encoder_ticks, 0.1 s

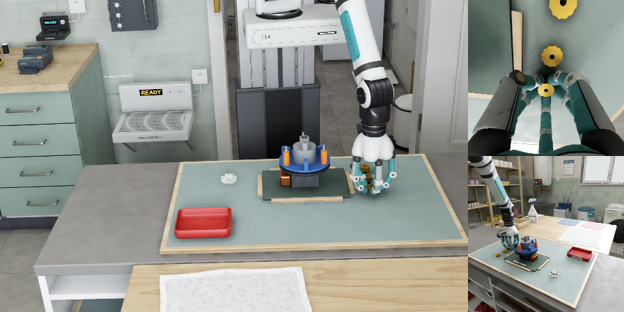R joints -16 60 84 0 36 -24, 632 169 28, 0 0 -100, 76 65 0, 22, tips 0 -19 146, 18 -6 147, 11 16 146, -11 16 146, -19 -6 146. Torso joints 834. Base. Camera 2062 -191 849, -90 1 -44, 4 100 -6
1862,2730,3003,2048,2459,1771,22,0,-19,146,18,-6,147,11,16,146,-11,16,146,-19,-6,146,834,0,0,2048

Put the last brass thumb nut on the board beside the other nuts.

1862,2730,3004,2048,2458,1770,8,0,-14,144,12,-3,143,8,10,143,-7,10,143,-13,-4,143,835,0,0,2048
